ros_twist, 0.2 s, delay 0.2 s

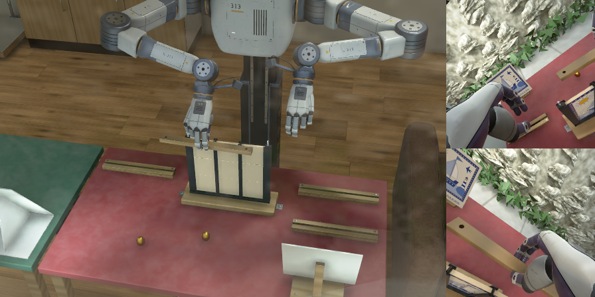R 551 -62 289, 0 0 -100, 100 -3 0, 20, tips 15 28 125, 24 63 125, 6 63 125, -10 43 56, -22 42 51. L 493 200 335, 1 -1 -100, -100 -1 -1, 16, tips 15 -31 125, 24 -62 125, 6 -63 125, -10 -40 66, -21 -40 59. Base. Camera 1880 337 1419, -74 -19 -64, -22 97 -4

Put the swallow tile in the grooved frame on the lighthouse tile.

right_twist: {linear: {x: -0.079, y: 0.095, z: 0.028}, angular: {x: 0.02, y: -0.02, z: 0.05}}
right_gripper: {position: 0.005}
right_thumb: {thumb_x: 0.000, thumb_y: 0.000, thumb_z: 0.000}
right_index: {index_x: 0.000, index_y: 0.000, index_z: 0.000}
right_middle: {middle_x: 0.000, middle_y: 0.000, middle_z: 0.000}
right_ring: {ring_x: 0.000, ring_y: 0.000, ring_z: 0.000}
right_little: {little_x: 0.000, little_y: 0.000, little_z: 0.000}
left_twist: {linear: {x: -0.003, y: 0.175, z: 0.012}, angular: {x: 0.02, y: 0.02, z: -0.05}}
left_gripper: {position: 0.016}
left_thumb: {thumb_x: 0.000, thumb_y: 0.000, thumb_z: 0.000}
left_index: {index_x: 0.000, index_y: 0.000, index_z: 0.000}
left_middle: {middle_x: 0.000, middle_y: 0.000, middle_z: 0.000}
left_ring: {ring_x: 0.000, ring_y: 0.000, ring_z: 0.000}
left_little: {little_x: 0.000, little_y: 0.000, little_z: 0.000}
cmd_vel: {linear: {x: 0.000, y: 0.000}, angular: {z: 0.00}}
